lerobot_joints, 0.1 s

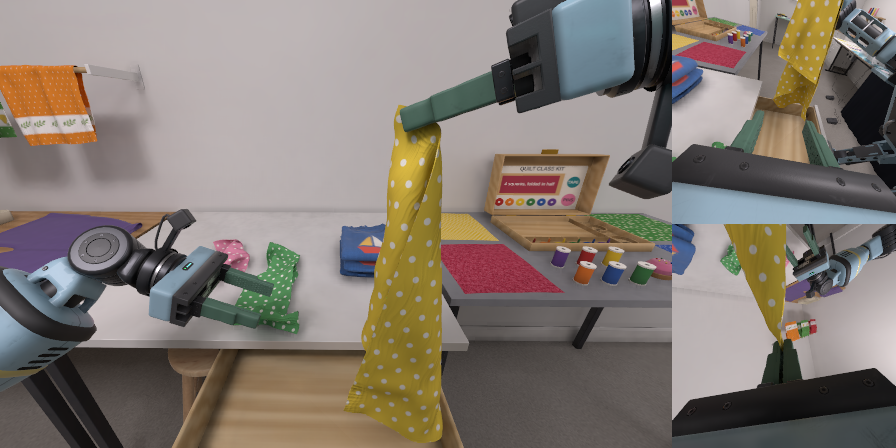R joints 138 45 -54 112 95 -61 -159, 503 -75 1196, 52 78 -35, -84 55 -1, 2. L joints 97 45 -47 96 126 -67 -52, 543 114 944, -6 -94 -34, -100 6 1, 55. Torso joints 268. Base. Head 0 24. Camera 248 0 1202, 91 0 -41, 0 -100 0
{"right_j1.pos": 138.1, "right_j2.pos": 44.8, "right_j3.pos": -53.9, "right_j4.pos": 112.2, "right_j5.pos": 94.5, "right_j6.pos": -60.9, "right_j7.pos": -158.6, "right_grip.pos": 2, "left_j1.pos": 97.2, "left_j2.pos": 44.9, "left_j3.pos": -46.7, "left_j4.pos": 96.5, "left_j5.pos": 126.1, "left_j6.pos": -67.5, "left_j7.pos": -52.4, "left_grip.pos": 50, "t1.pos": 267.8, "forward.pos": 0.0, "left.pos": 0.0, "turn_left.pos": 0.0, "pan.pos": 0.0, "tilt.pos": 24.1}

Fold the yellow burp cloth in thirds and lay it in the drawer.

{"right_j1.pos": 138.3, "right_j2.pos": 44.7, "right_j3.pos": -53.8, "right_j4.pos": 112.0, "right_j5.pos": 94.7, "right_j6.pos": -61.0, "right_j7.pos": -158.8, "right_grip.pos": 0, "left_j1.pos": 100.5, "left_j2.pos": 39.1, "left_j3.pos": -48.4, "left_j4.pos": 87.4, "left_j5.pos": 130.0, "left_j6.pos": -74.1, "left_j7.pos": -58.3, "left_grip.pos": 50, "t1.pos": 266.1, "forward.pos": 0.2, "left.pos": 0.0, "turn_left.pos": 0.0, "pan.pos": 0.0, "tilt.pos": 24.3}
